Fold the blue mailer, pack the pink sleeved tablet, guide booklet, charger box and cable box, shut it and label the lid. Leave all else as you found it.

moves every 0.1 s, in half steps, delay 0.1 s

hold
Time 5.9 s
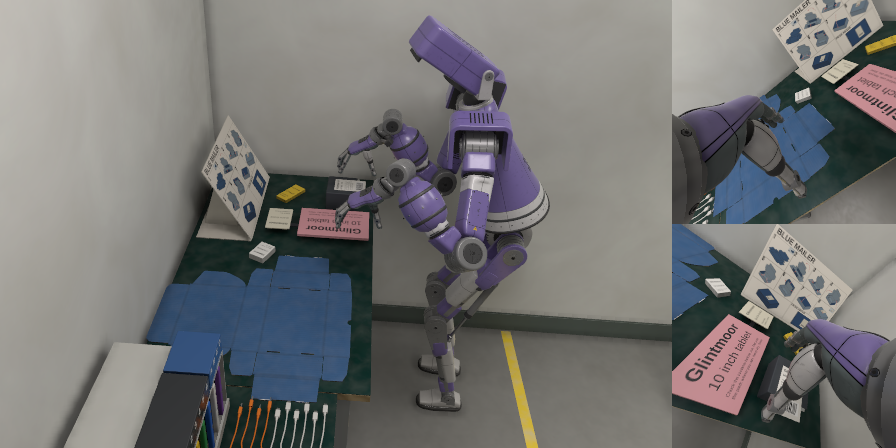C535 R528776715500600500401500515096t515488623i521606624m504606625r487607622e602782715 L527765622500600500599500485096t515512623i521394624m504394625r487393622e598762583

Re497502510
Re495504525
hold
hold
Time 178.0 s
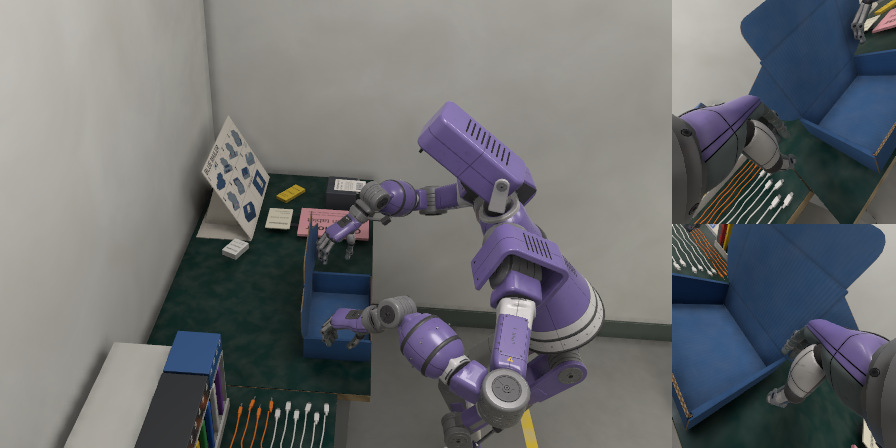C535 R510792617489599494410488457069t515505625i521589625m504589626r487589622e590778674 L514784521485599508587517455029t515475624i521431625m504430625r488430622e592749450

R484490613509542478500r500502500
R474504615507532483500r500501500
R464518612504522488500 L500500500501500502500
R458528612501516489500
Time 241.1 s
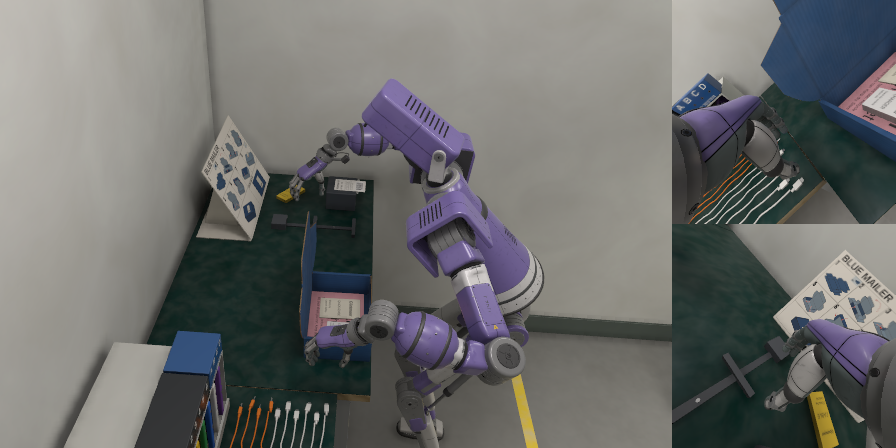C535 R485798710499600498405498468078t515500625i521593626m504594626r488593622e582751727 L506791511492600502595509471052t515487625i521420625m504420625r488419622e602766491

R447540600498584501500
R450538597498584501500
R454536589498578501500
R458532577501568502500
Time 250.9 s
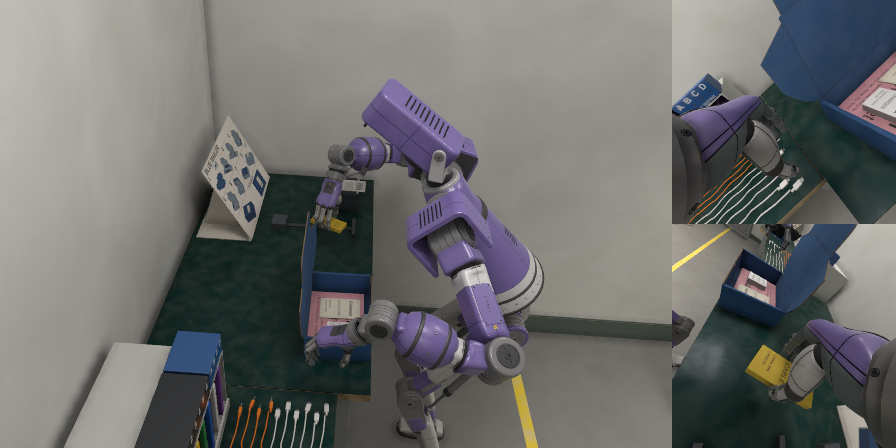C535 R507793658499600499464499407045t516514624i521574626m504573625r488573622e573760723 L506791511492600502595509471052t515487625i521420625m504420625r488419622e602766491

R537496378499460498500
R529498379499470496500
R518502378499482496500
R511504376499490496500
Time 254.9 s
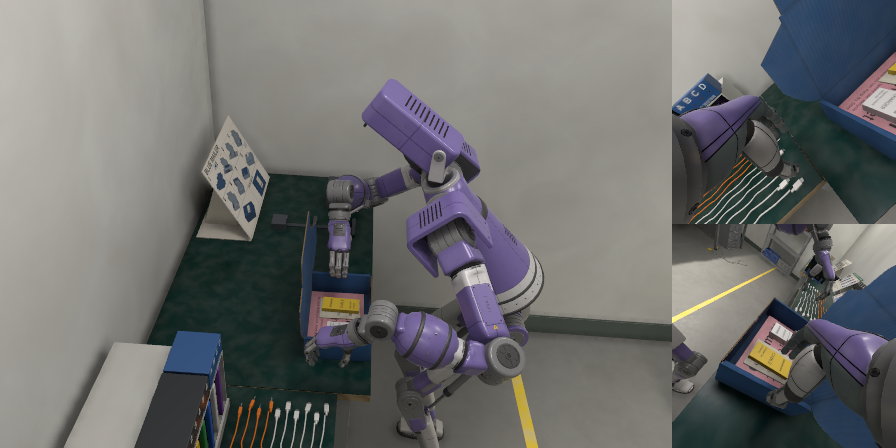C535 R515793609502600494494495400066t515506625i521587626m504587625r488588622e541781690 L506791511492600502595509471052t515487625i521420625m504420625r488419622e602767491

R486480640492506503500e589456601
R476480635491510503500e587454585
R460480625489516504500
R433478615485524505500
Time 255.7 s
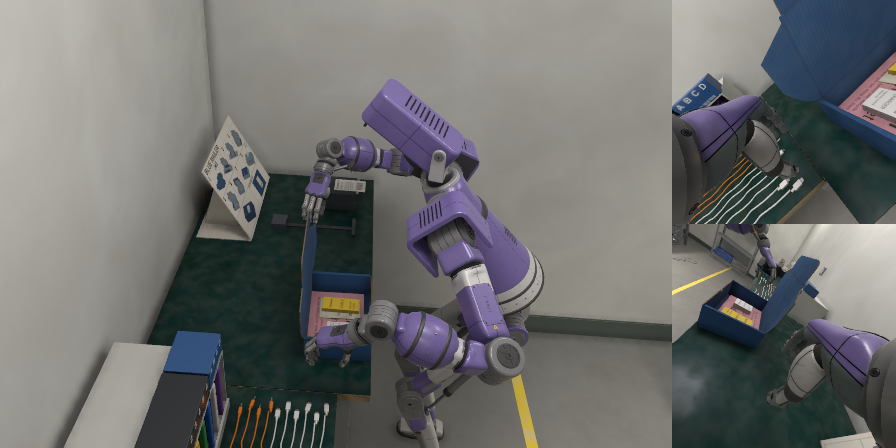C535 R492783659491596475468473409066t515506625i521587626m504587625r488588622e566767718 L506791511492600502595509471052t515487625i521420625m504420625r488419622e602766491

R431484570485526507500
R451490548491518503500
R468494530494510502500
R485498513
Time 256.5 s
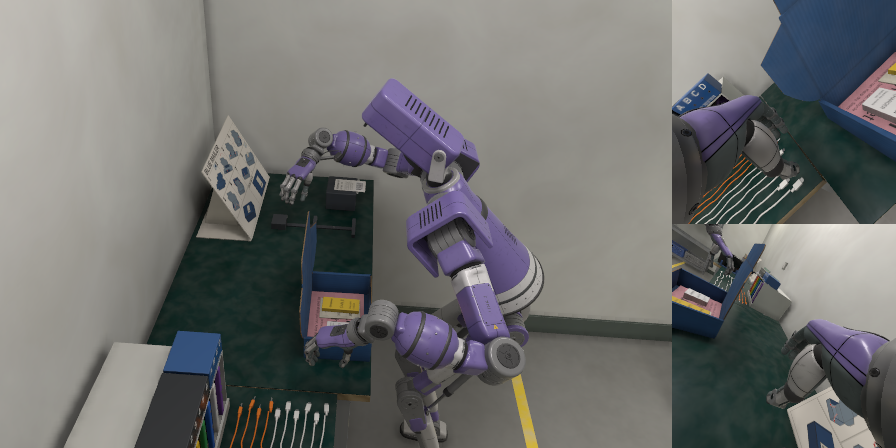C535 R477779673481593468454463419066t515506625i521587626m504587625r488588622e564767717 L506791511492600502595509471052t515487625i521420625m504420625r488419622e602766491

B495504500
B486510500
B475518500
B466524500
B459530501
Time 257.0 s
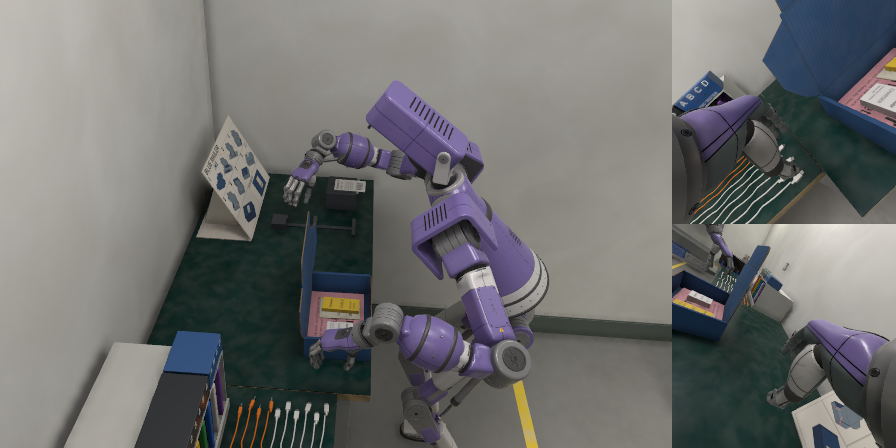C535 R482780669482593468454463419066t515506625i521587626m504587625r488588622e568767713 L510791508492600502595508471052t515487625i521420625m504420625r488419622e607766487

B454533501
B453534501
B453534500
B457531500
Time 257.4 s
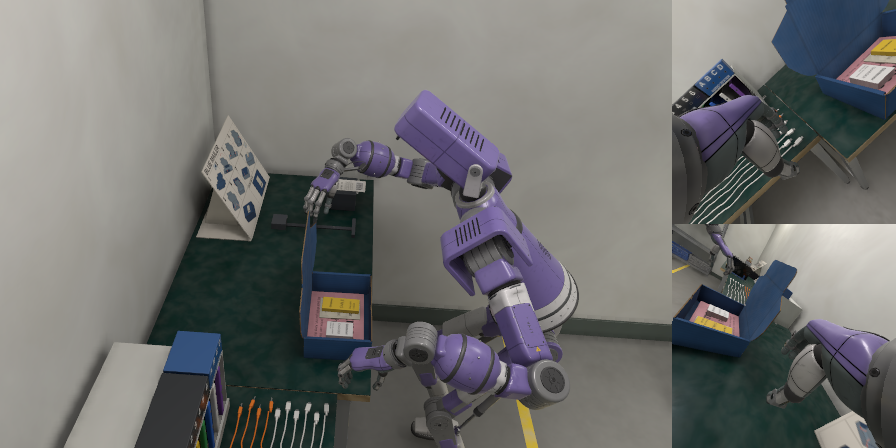C535 R500780654481593468454463419066t515506625i521587626m504587625r488588622e586767699 L529791493492600502595509471052t515487625i521420625m504420625r488419622e625766472

B462528500
B468523500
B477516500
B488508500
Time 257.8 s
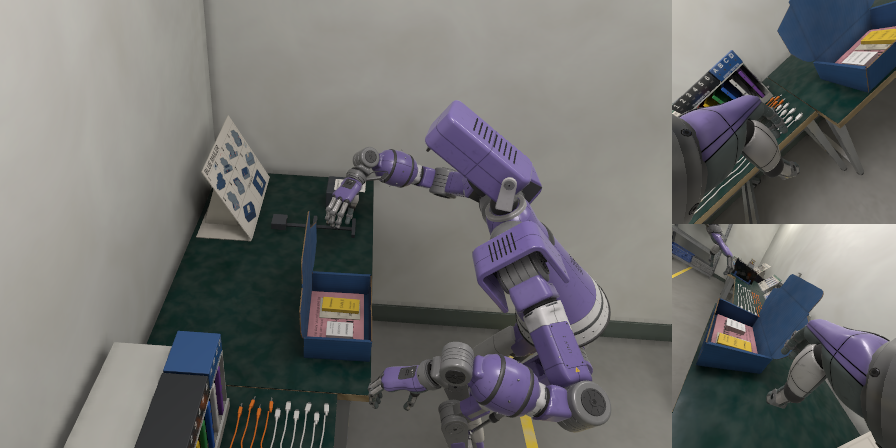C535 R516779641481593468454463419066t515506625i521587626m504587625r488588622e602767686 L545791479491600502595509471052t515487625i521420625m504420625r488419622e641766459

hold
hold
hold
hold
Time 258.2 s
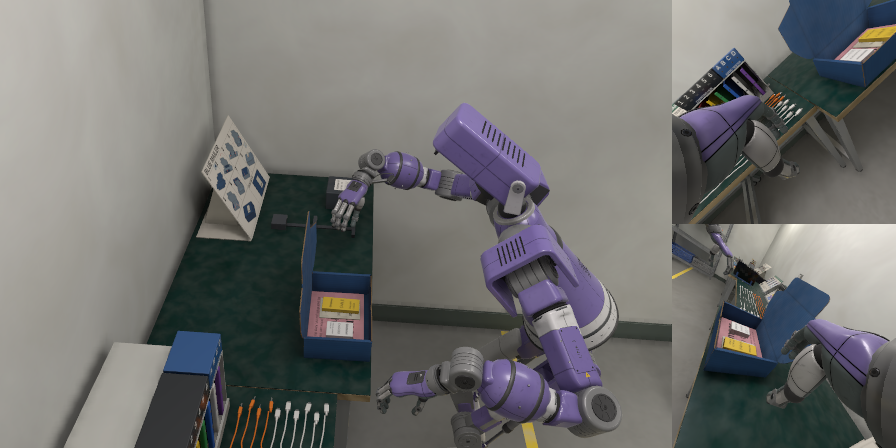C535 R519780639481593468454463419066t515506625i521587626m504587625r488588622e605767683 L547791477492600502595509471052t515487625i521420625m504420625r488419622e644766457

hold
hold
hold
Le503488495
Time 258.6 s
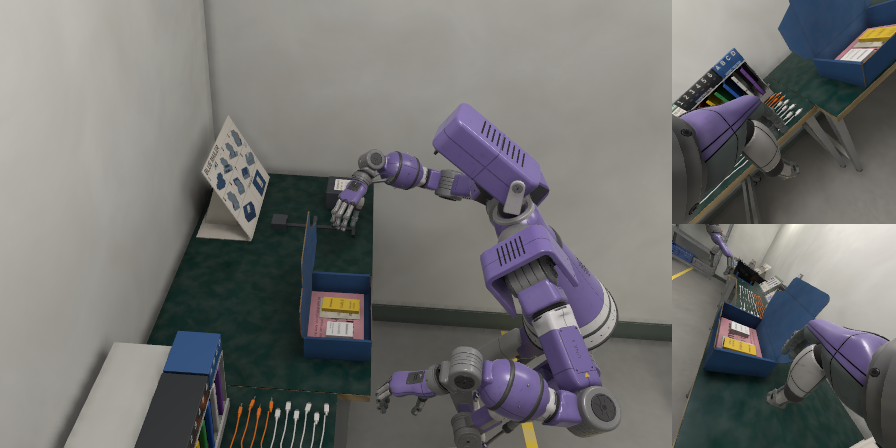C535 R519779639481593468454463419066t515506625i521587626m504587625r488588622e605767683 L547791477492600502595509471052t515487625i521420625m504420625r488419622e644766457

Le508466485
Le508454480
Le508452480
Le507452483
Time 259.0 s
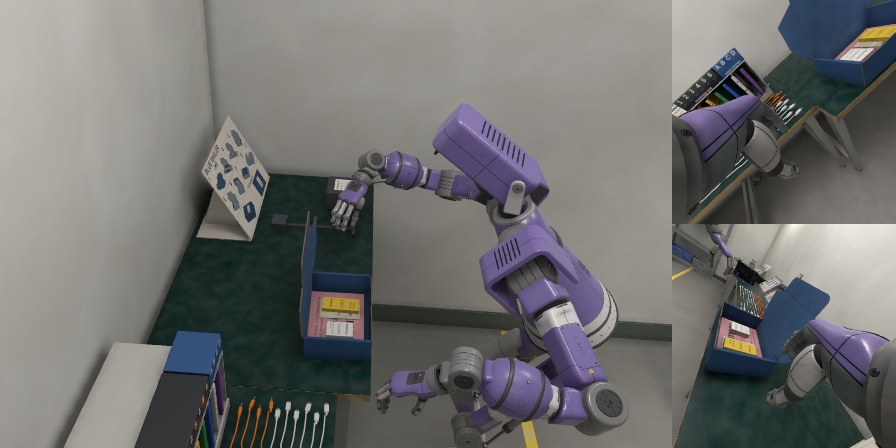C535 R519779639481593468454463419066t515506625i521587626m504587625r488588622e605767683 L547791477492600502595509471052t515487625i521420625m504420625r488419622e645761454

hold
hold
hold
Re502492506
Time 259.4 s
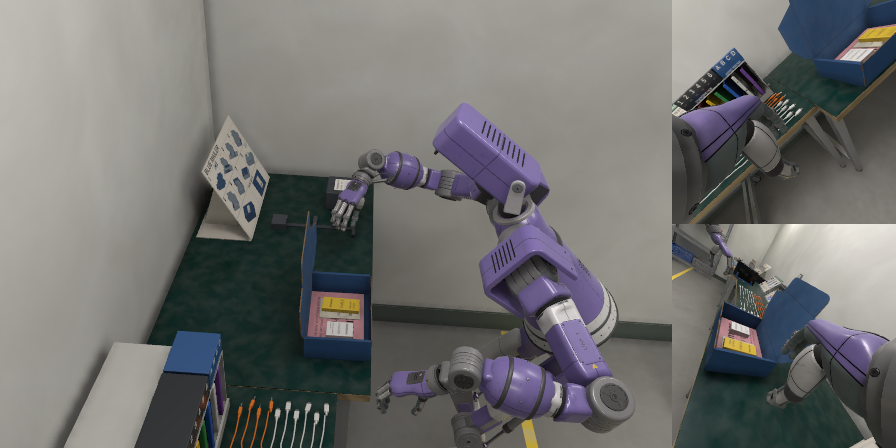C535 R519779639481593468454463419066t515506625i521587626m504587625r488588622e605767683 L547791477492600502595509471052t515487625i521420625m504420625r488419622e646755452

Re506474517
Re508460525 Le501494497
Re508458523
Re506464517
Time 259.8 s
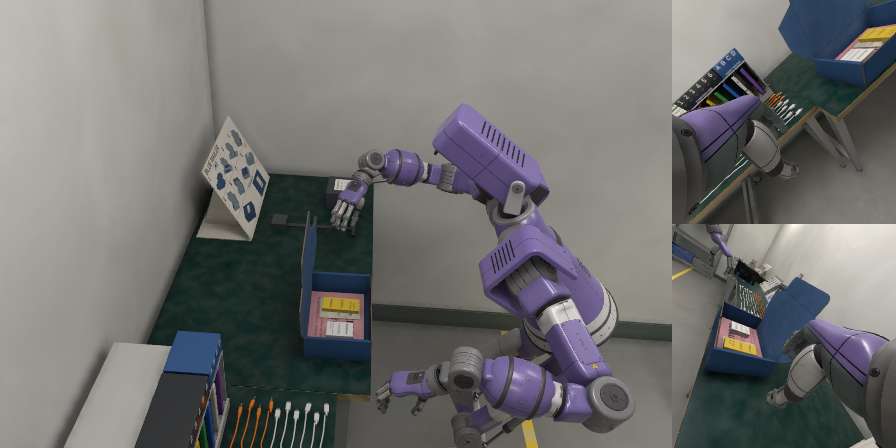C535 R519779639481593468454463419066t515506625i521587626m504587625r488588622e606763686 L547791477491600502595509471052t515487625i521420625m504420625r488419622e646754452

hold
hold
hold
hold
R492498501480508490500t500503500i500497500m500496500r500496500 L491496505508498499500t500497500i500504500m500504500r500504500
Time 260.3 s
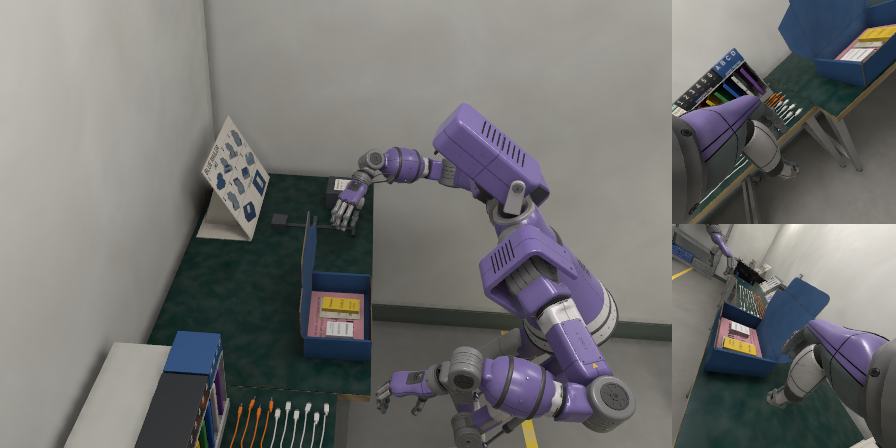C535 R519779639481593468454463419066t515506625i521587626m504587625r488588622e607758688 L547791477492600502595509471052t515487625i521420625m504420625r488419622e646754452

R484496501460518480500t500509500i500492500m500490500r500491500 L478492511520496497500t500495500i500505500m500505500r500505500
R479496501447524473500t500511500i500489500m500488500r500488500 L459488522537494496500i500505500m500505500r500505500
R477496501442526471500t500510500i500490500m500495500r500495500 L443484532553492495500t500496499i500502500m500501500r500504500
R477496501440528471500t500503500i500495500m500496500r500495500 L433480539563490494500t501485497i500508499m500504499
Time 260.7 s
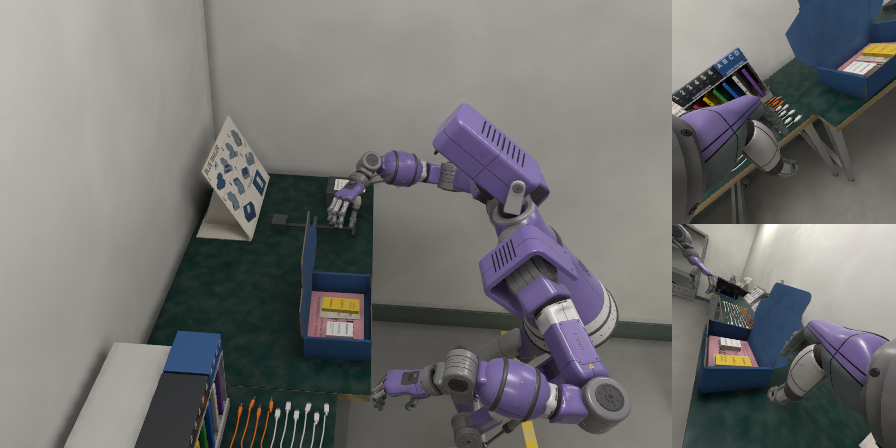C535 R516778638488585448441452435050t515514625i521580626m504578625r488579622e606762686 L543789480493598516596511475043t515483625i521424625m504424625r488423622e641753450

R478496499440528472500t500503500i500497500e510532486 L429478540566488495500t500497500i500501500m500501500
R478498499439528470500t500505499i500495499m500497499 L430480542568488494500t500490498i500506499m500504499
R480500498439528470500t499501500i500499500m500499500 L432482542568488494500t499507501i500497500m500499500
R480498498442528471500i500501500 L431484540566488495500i500497501
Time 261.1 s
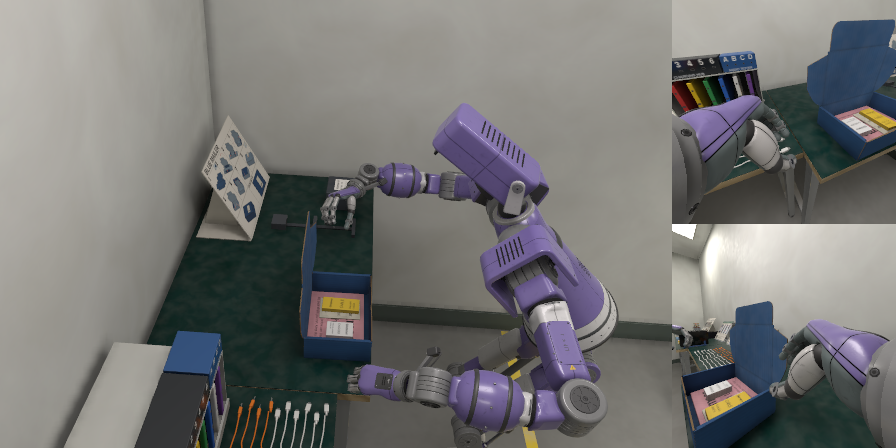C535 R512776637490557418420446473039t515520624i521573626m504574625r488575622e607769683 L529784491495581559598515488032t516474624i521429625m504427625r488425622e628751447

R482498496442528471500t500499500 L431484540566486495500m500498501
R482498496442526473500e522552465 L432484542566486495500
R483500493440526471500e525560456 L431486546566488495500
R483500493440528471500e528554457 L430486551568488496500
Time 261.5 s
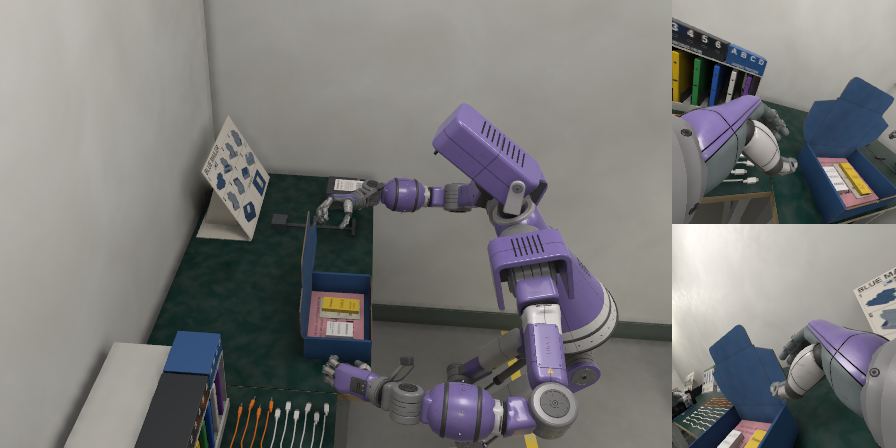C535 R507774636480521404408461510039t515520624i521574626m504574625r488574622e612778678 L514779500491546589599512504039t515480624i521426626m504426625r488426622e616758449

R483498493440528471500e528546459 L429486553568488496500
R485496492444526472500e525534467 L434488554566488495500e451598582
R489498491452522476500e518522479 L441488549559490495500e457588586
R494498494470514487500e511510490 L454492540547492495500e467566572
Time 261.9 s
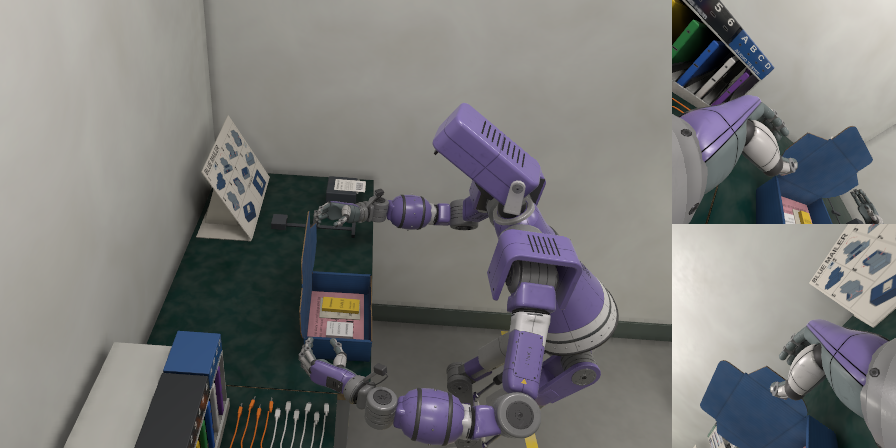C535 R503773635463487408408492539039t515520624i521574626m504574625r488574622e617788670 L499775510484500599599504516040t515480624i521426626m504426626r488426622e605778463

L471494527528494497500
L485496513515496499500
R500500500500500500500
hold
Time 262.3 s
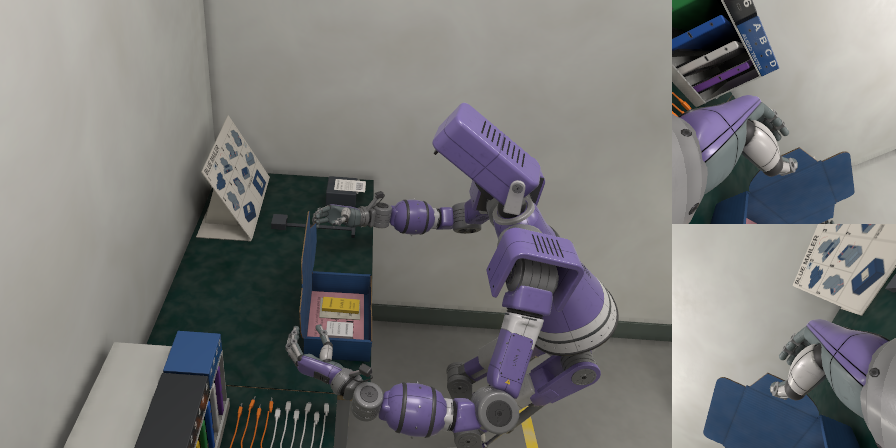C535 R502772634456477413411503545039t515520624i521574626m504574625r488574622e619789668 L492772516480477595598497520040t515480624i521426626m504426626r488426622e600787474

hold
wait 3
R498500501
hold
hold
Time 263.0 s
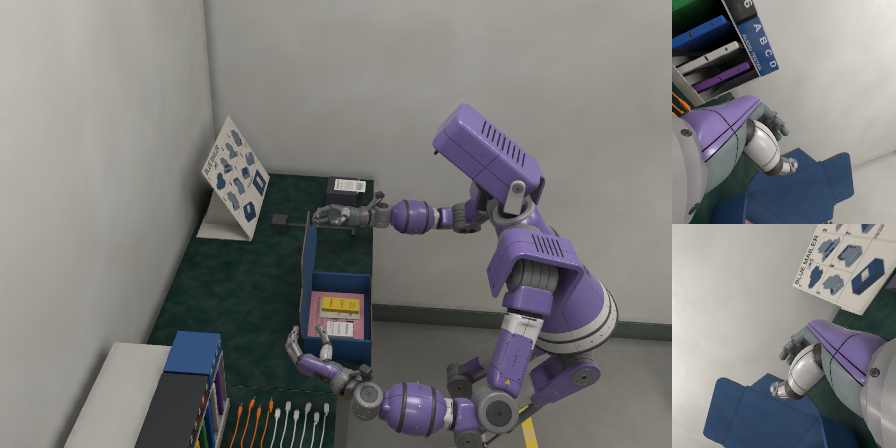C535 R502772634456477413411503545039t515520624i521574626m504574625r488574622e619789668 L492772516480476595598497520040t515480624i521426626m504426626r488426622e600787474

hold
R497498492t500505500i500494500m500495500r500494500 L496498514t500495500i500506500m500505500r500506500
R492496484 L493492530
R485492469i500494500m500495500r500494500 L489488548t500495500i500507500m500505500r500506499
R480490458501500502500t500504500i500494500m500495500r500494500 L488484559501500502500t500496500i500507500m500506500r500506499
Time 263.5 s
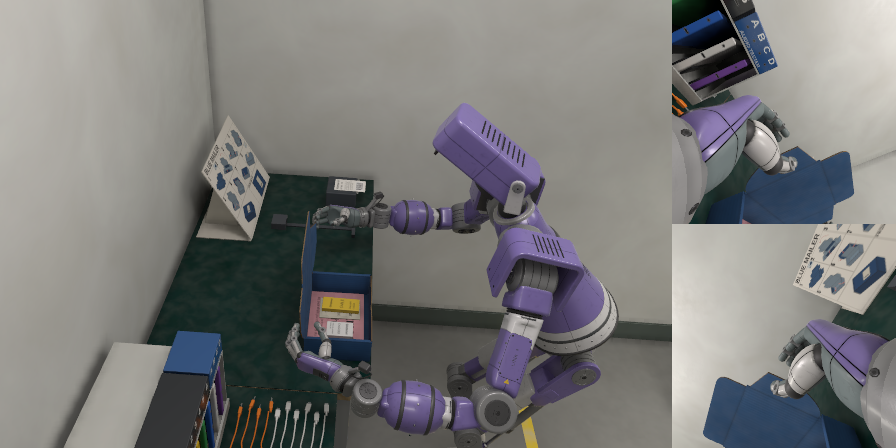C535 R501772633456477413411503545032t515523624i521570626m504570625r488570622e618789668 L491772519480476595598497520032t515477624i521430626m504429626r488430622e599788474

R478488453i500494500m500495500r500494500 L489486554501502502500t500496500i500506500m500505500r500506500
R479488454t500503500i500494500m500495500r500494500 L490490539i500507499m500506499
R484490465t500504500i500494500m500495500r500494500 L494494521t500496500i500501499m500506499r500505500
R491494478i500494500m500495500r500494500 Lt500496500i500499500m500505500r500505500
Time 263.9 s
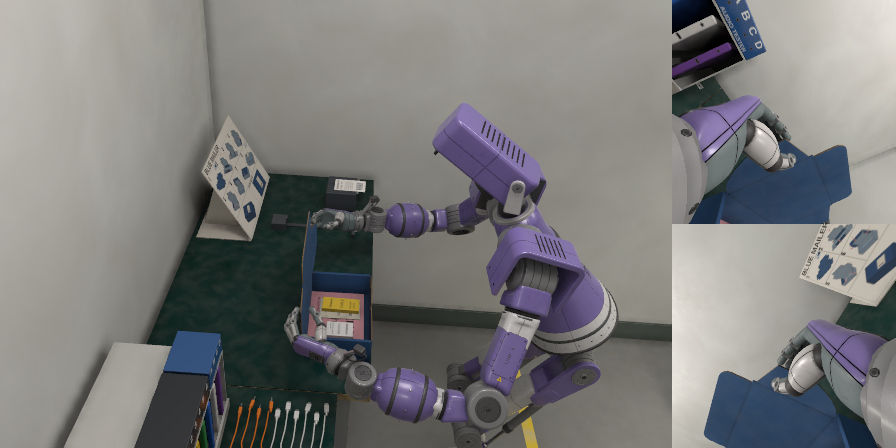C535 R497769623456477413411502545022t515527624i521563626m504564625r488563622e612790667 L489769530481476595598498519021t515473624i521438626m504436625r488437622e595788477

R496498489t500504500i500494500m500495500r500494500 Lt500496500m500504500r500505500
Rt500504500i500494500m500495500r500494500 Lt500496500m500504500r500505500
Rt500504500i500493500m500495500r500494500 L500500500t500496500m500505500r500505500
Rt499505500m500494500 Lt500496500r500505500
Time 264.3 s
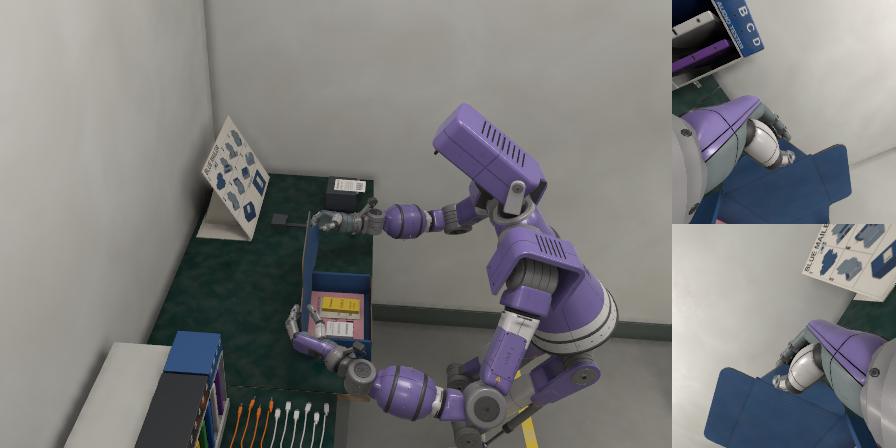C535 R495769620456477413411502545011t516531624i521556626m504558626r488555622e610789666 L489769531481476595598498519014t515468624i521437626m504442625r488443622e595788478

Rt499505500i500496499m500494500 Lt500496500m500505500r500505500
Rt500505500 Lt500496500m500505500
Rt501508498i499493498m500498499r500497499 Lt500496500r500501499
Rt503525489i498485494m501494496r500496499 Lt500499500i500501500m500500499
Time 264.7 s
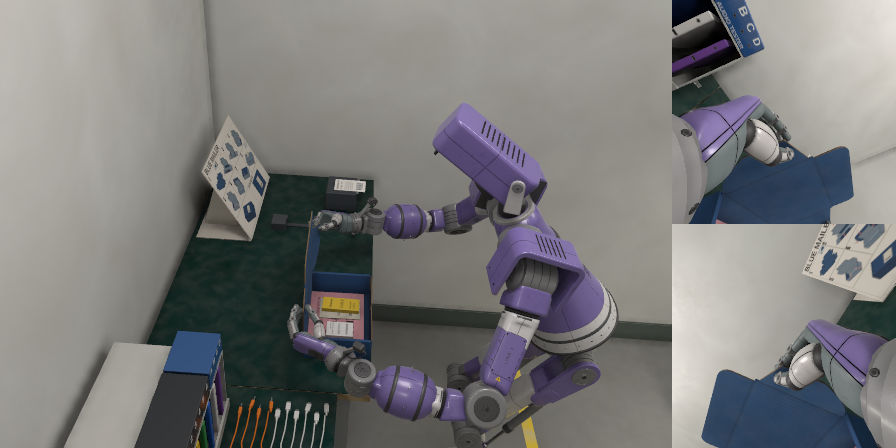C535 R495769620456477413411502545001t515535625i521550625m504551626r488551622e610789666 L489769531481476595598498519006t515464624i521437626m504447625r487448622e595788478

Rt505539478i497477488m501490493 Lt501484494i499510497m500504497r500502499
Rt506542474i496474485m501489493r501493497 Lt504468484i499519493m500509495r501504498
Rt506543474i493474485m501489494 Lt506460475i499524489m501514493r501507497
Rt506542475r502492496 Lt506463477i499517492m501515492r501508496
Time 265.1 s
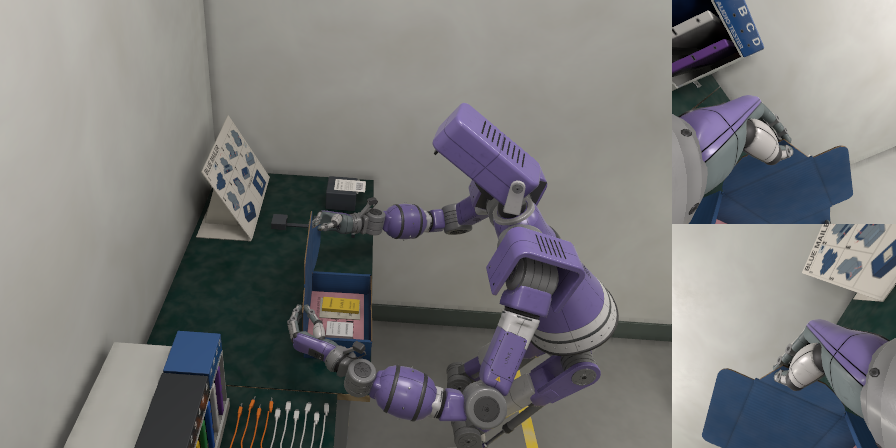C535 R495769620456477413411502545000t515538624i522549625m504550624r487550622e610789666 L489769531481476595598498519000t515459623i521445623m504447625r487447622e595788478

R499502503500498500500i496473484 Lt506463477i500517491m503516491
R495502504498484501500 L508502499500498500500
R495502504498472501500 L515500499500494500500
R506502500500486500500 L522502503499486498500i503517492
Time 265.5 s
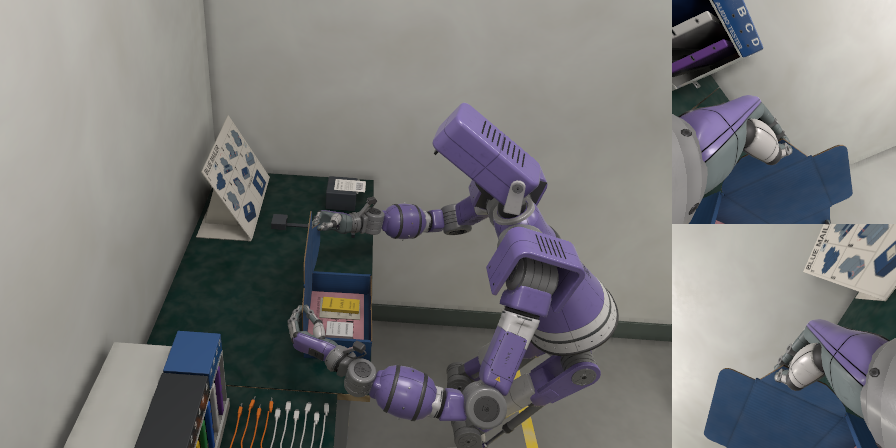C535 R495769620460476412409501541000t515537624i521549625m502549624r487549622e609789666 L489768531480476595598499520000t515458623i517446623m503447625r487447622e595789478

R523502492501514497500 L530502507499474498500
R534500482502540499500 L539502515499458498500
R540500474500558500500e554524484 L544502523500442500500e554512497
R540500461499570503500e542544448 L545502534503432501500t506464478m503517490r502509496e540528527
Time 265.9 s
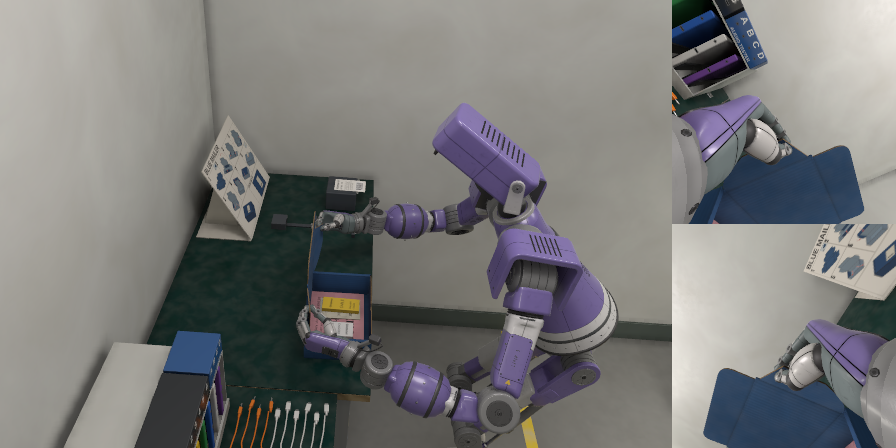C535 R498769620454477414412501547000t515537624i521548625m502549624r487550622e613790666 L494768531462477589592500539000t515458623i519446623m503447625r487446622e604790476

R539502453500578500500e528566400 L544502544502424499500e528554577
R532502451501576502500e513574356 L538504551500426500500
R527504449501572502500e502564335 L533506554500430500500
R520504451498560501500e485538366 L522506554502440499500e498548646
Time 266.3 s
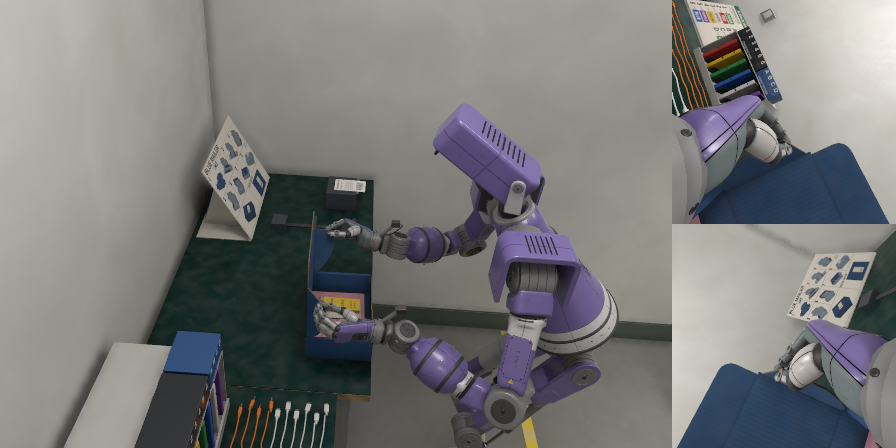C535 R504769614417477449448499586000t515537624i521548625m502550624r487549622e619802648 L501768536422476558559502580000t515458623i519446623m502447625r487447622e612800489

R515504455497544499500e470514417 L514506548502454499500e478520598
R520508464502528499500e485504456 L516508537499472498500e479506545
R529514473503512497500 L526514521497486497500e500502513
R542524482507502496500 L537524511494496496500t505463477i501514493m503518490
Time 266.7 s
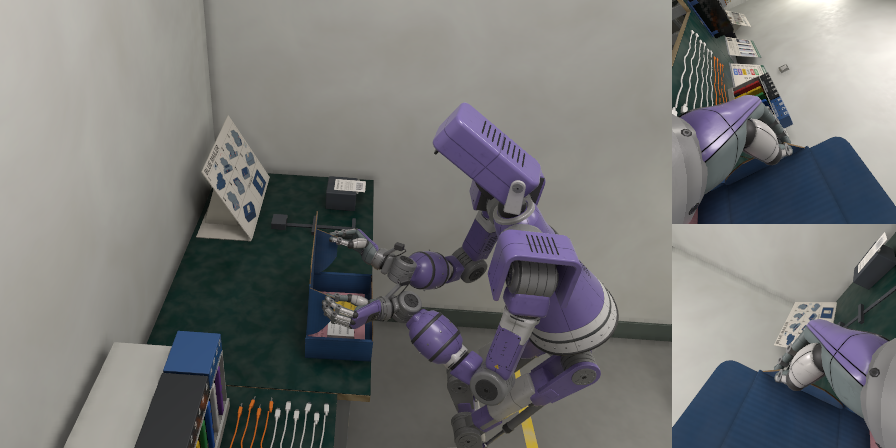C535 R508769608404477483483498599000t514537624i521549625m502551625r487550622e616807628 L506769543407476527527503596000t515459623i519448622m502447625r487447622e610806510

R552532487510496492500i496473485m503486492 L546532504492502494500
R556542490514494491500 L551544500487506492500
R559552493518494490500 L556552496482504491500i498513494
R554560492518498490500i496471483m499488493r501494497 L549558496483500493500
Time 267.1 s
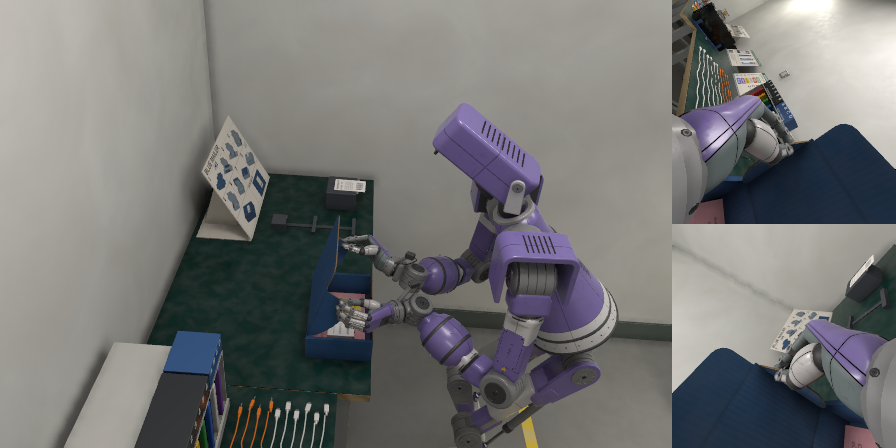C535 R517775607403481484485491598000t515538624i522550626m506550625r488548621e625807630 L515775543405481527525510596000t517459623i522448622m503447625r487449621e618806506

R546562493518502490500 L541562497483496493500t502462477r501505498
R535562492516504491500e532494515 L533562497485494492500t502463478i502516493m502518489r501504498
R525560492514504491500m496489494r500498499 L525560500487494494500
R515548493513504494500 L515550499490496495500
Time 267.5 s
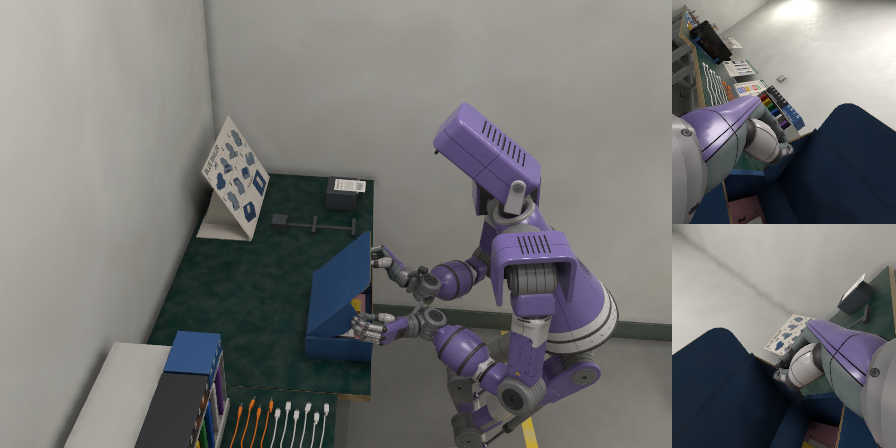C535 R528787607402488484487480597000t517538624i521551626m508550625r488545620e635806635 L525787542404488526523521595000t517458623i518446623m504448625r488450620e627805502

R509536495511502494500 L508536499492496494500
R503522495t503541475i496469482r501498500 L502520499494498496500t499464478r500500501
R499512496 Li499516492r500500501
L498504501
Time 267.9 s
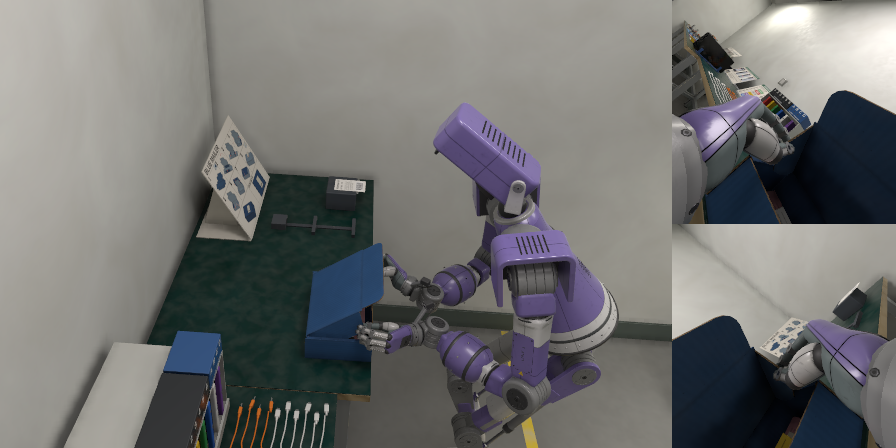C535 R530793607401491486489474596000t518539624i521552626m502548624r488543619e636806635 L527794542403491523520526594000t519458623i521446623m504449625r489453619e629805502

Lr500502499
Rt500532484i497476488m502493496
Rt500512496i499491497m501498499
Rt500499500i500501500m500501500r500501500
Rt500499500i500501500m500501500r500502500 Lt497464478
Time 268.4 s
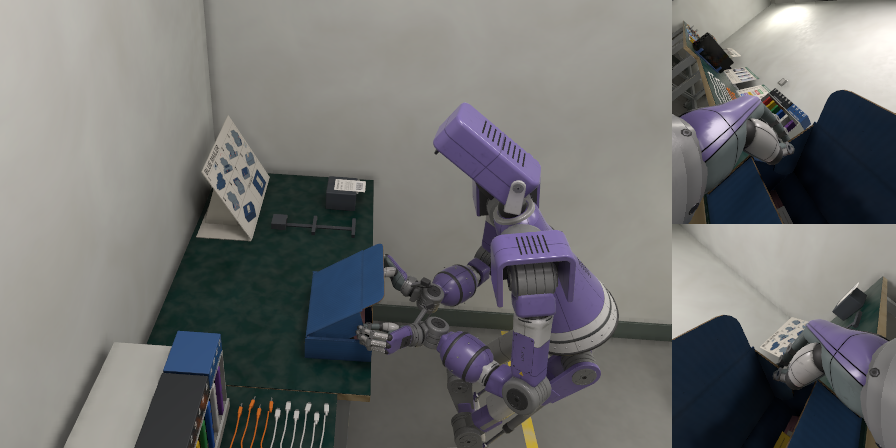C535 R530794607401491486489474596000t518538624i522552626m502548624r489542619e637806635 L527794542403492523521526594000t519458623i521446623m504449625r488454619e629805502

R497504497501500497500t499498500i500501500m499502500r500503500
Rt499498500i500501500m499502500r500503500
Rt499495500i499505499m499507500r500504500
Rt498490500i500512498m501510500r498521504
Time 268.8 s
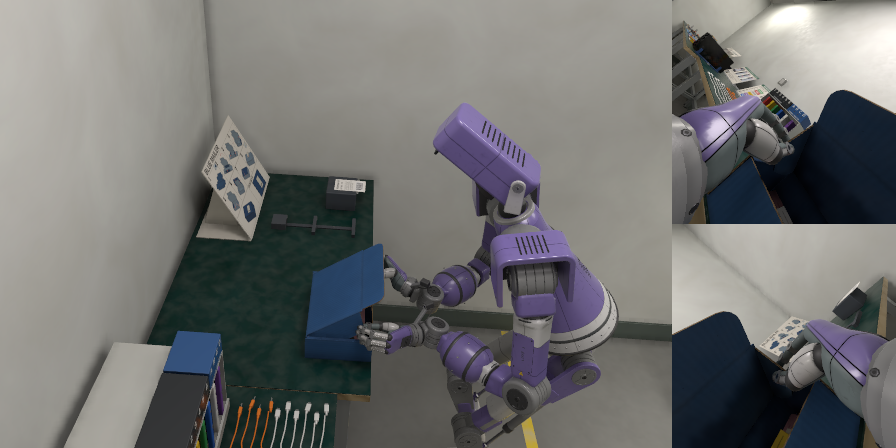C535 R530795606401492486488474596003t518535624i522556627m501551624r489545619e637806635 L527794542403492524521526594000t518458623i521446623m504449625r488454619e630805502

Rt498486500i500521498m500515501r498523503
Rt498491500i499514498m502512501r499520502
Rt499497500i499504500m501509501r500508499 Lt496464478
Ri500497500m502504500r500504500
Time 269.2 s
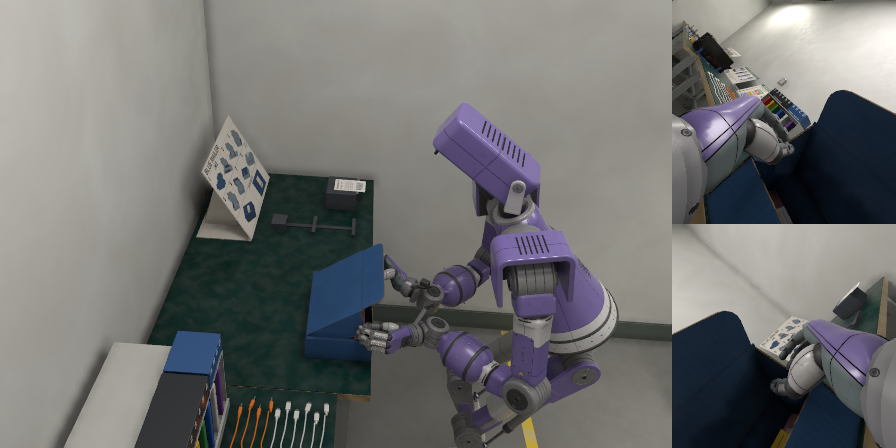C535 R530795606401492486488474596033t516523624i521574624m503567625r487568622e637806635 L527794542403492524521526594000t518458623i521446623m504449625r488454619e630805502

R501500502t499501500i500496501m501502500
R511498507
R524496515
R537494528 Lt495464478m501517488
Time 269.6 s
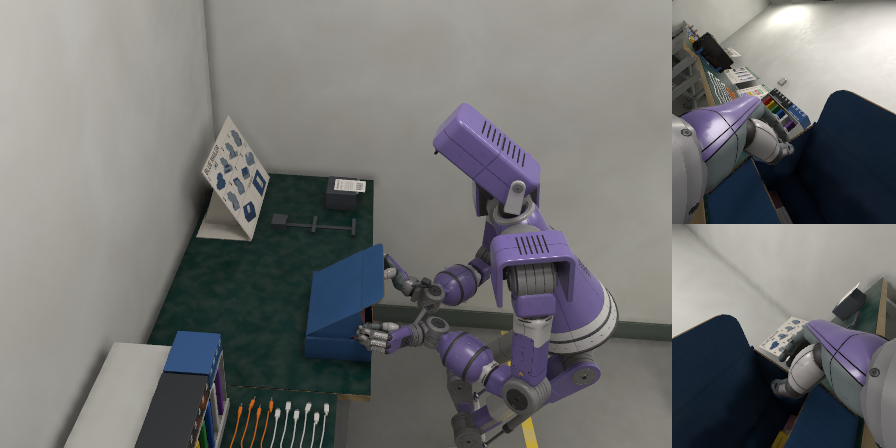C535 R532794607401492486488474596031t515524624i521570625m504570625r487570622e637805635 L527794542403492524521526594000t518458623i521446623m504449625r488454619e630805502

R541488541
R528478565
R509470583e518468574
R499474574
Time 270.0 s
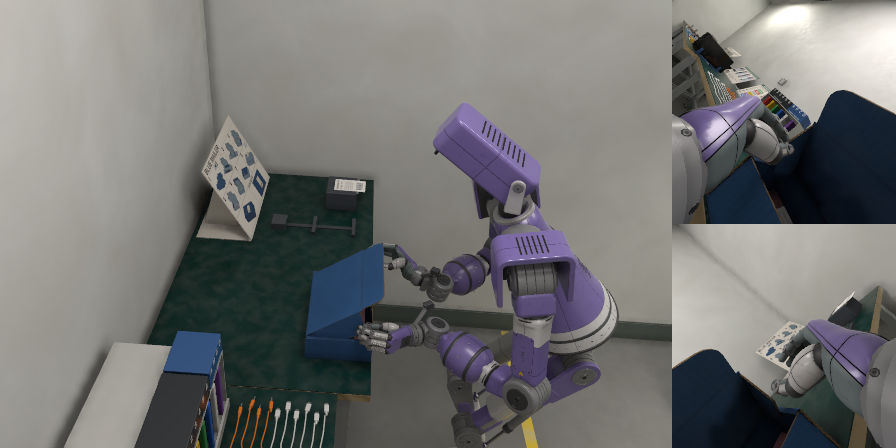C535 R538792616401492486488474596031t515524624i521570625m504570625r487570622e645801644 L527794542403492524521526594000t518459623i521446623m505449625r488454619e630805502

R497484549
R499492523 Lt494464479m501517489
R498496507
hold
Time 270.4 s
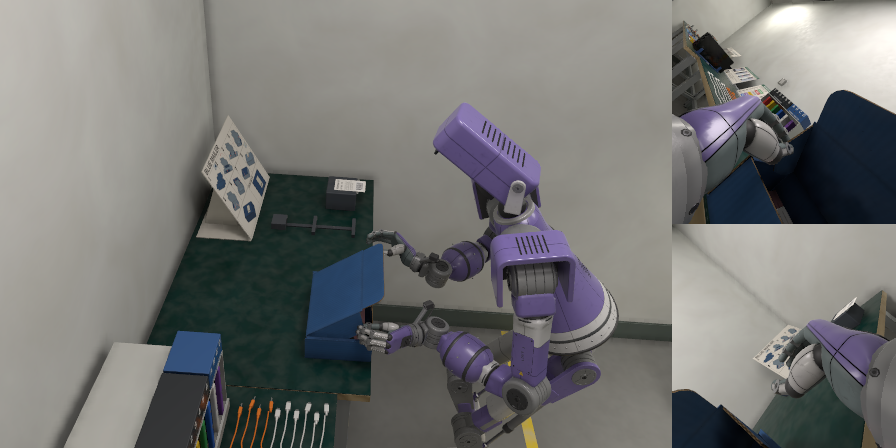C535 R538787627401492485488474596031t515524624i521570625m504570625r487570622e646797654 L527794542403492524521526594000t518459623i520446623m504449625r488454619e630805502

hold
Lt494464478m502518488
hold
R498502501
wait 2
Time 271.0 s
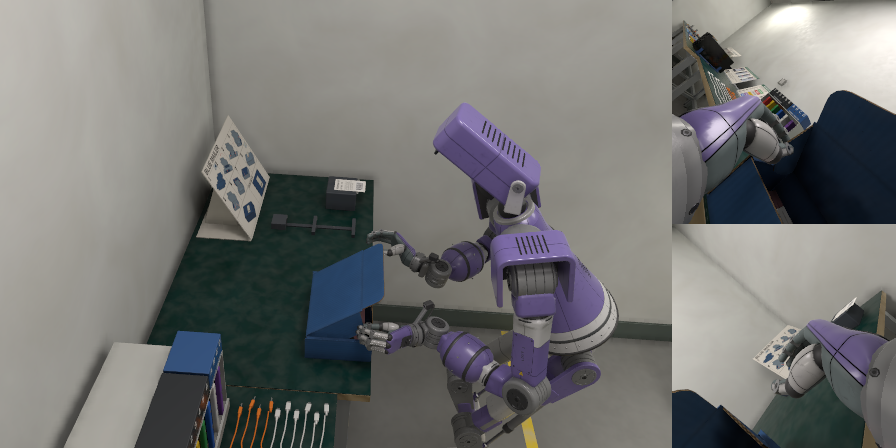C535 R538787627401492486488474596031t515524624i521570625m504570625r487570622e646797654 L527794542403492524521526594000t517459623i520446623m504449625r488454619e630805502

hold
R494496502508486506500t500494500i500506500m500506500r500506500
R489488504516472511500t500489500i500511500m500511500r500511500
R483478506531458511500t500484500i500516500m500516500r500514500
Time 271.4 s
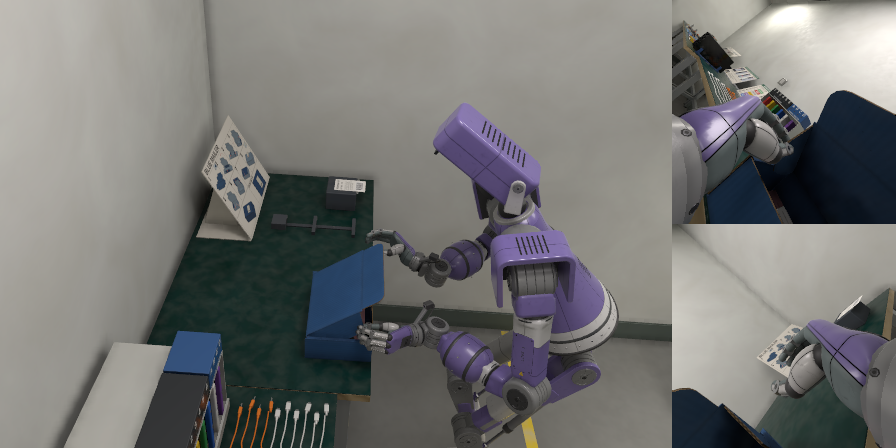C535 R538787627402491482485472595033t515523624i521571626m504571625r487572622e646796656 L527794542403492524521526594000t517459623i520446623m504449625r488454619e630805502

R477470506544450506500t500483500i500517500m500517500r500516500
R468458504563440500500t500482500i500517500m500517500r500518500
R463448504578436493500t500482500i500516500m500517500r500515499
R466448501578446489500i500509500m500512500r500512499
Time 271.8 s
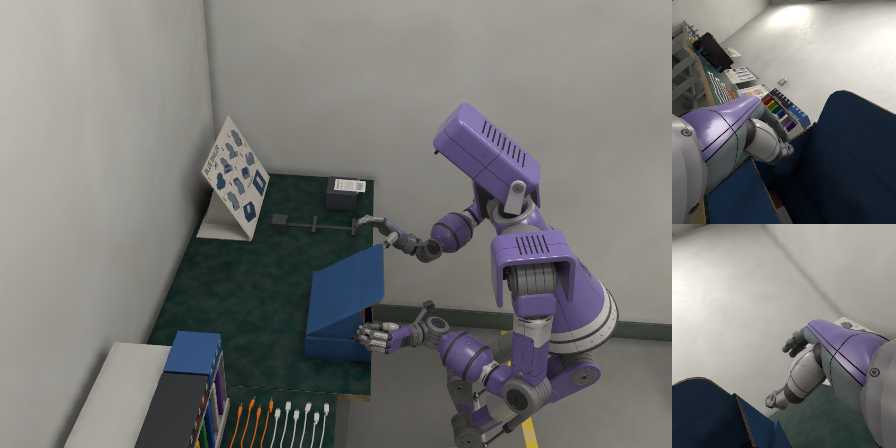C535 R532780627419503442452439563080t515499625i521595626m504594626r487595622e639779678 L527794542403492524521526594000t517459623i520446623m504449625r488454619e630805502

R472456497570464487500i500506499
R473456494565470491500r500504500
R473456490560472491500
R472454478544476487500
